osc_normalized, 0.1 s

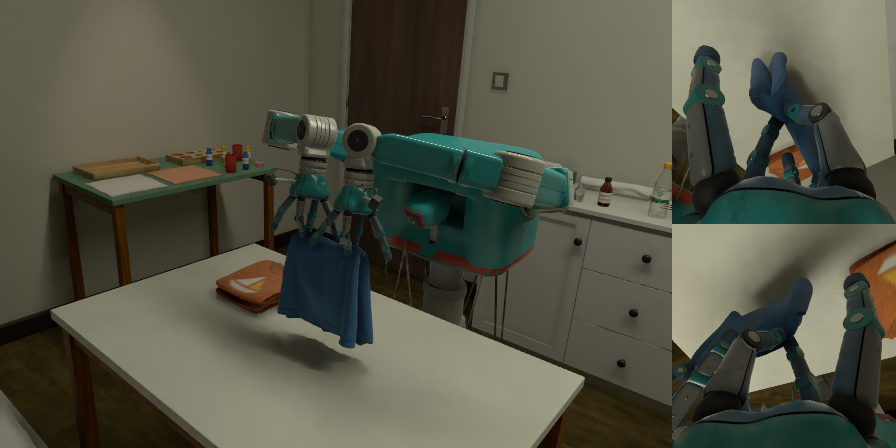R 526 -56 256, 21 6 -98, -93 -31 -21, 0, tips 0 -6 122, 76 0 122, 0 6 126, -76 0 122. L 526 74 256, 19 7 -98, 93 31 21, 1, tips 0 8 123, 79 0 121, 0 -7 124, -85 0 118. Base. Camera 1285 717 655, -70 -63 -33, -68 74 3

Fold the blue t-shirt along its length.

[0.086, 0.009, -0.010, 0.009, -0.030, -0.001, 1.00, 0.000, 0.000, 0.000, 0.000, 0.000, 0.000, 0.000, 0.000, 0.000, 0.000, 0.000, 0.000, 0.083, 0.009, -0.011, 0.002, -0.026, -0.003, 1.00, 0.000, 0.000, 0.000, 0.000, 0.000, 0.000, 0.000, 0.000, 0.000, 0.000, 0.000, 0.000, 0.000, 0.000, 0.000]
